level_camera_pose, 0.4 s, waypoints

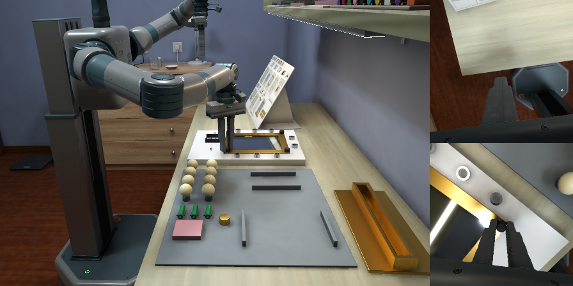R 27 466 1170, 0 100 0, -90 0 -43, 18. L -65 210 1751, 0 100 0, -5 0 -100, 0. Base. Camera 512, -1 36 93, 100 3 0
R507616542500600500410500457018 L484553688500600500495500400000 B500500500

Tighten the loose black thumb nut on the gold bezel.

R507616542500600500406500466011 B500499500
